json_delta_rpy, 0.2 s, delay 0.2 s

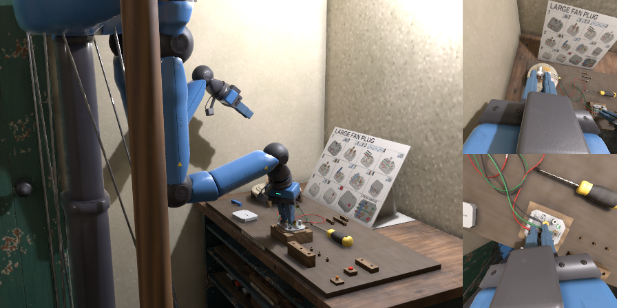R 453 -145 86, 29 18 -94, 52 -85 0, 11. L 513 250 349, 76 0 -65, 0 -100 0, 15. Base. Camera -318 -1448 638, 40 89 -23, 91 -41 -2

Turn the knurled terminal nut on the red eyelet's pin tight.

{"right": {"position": {"x": -0.5, "y": -0.7, "z": 1.0}, "rotation": {"roll": 0.2, "pitch": -0.1, "yaw": -3.4}, "grip": 0.07}}
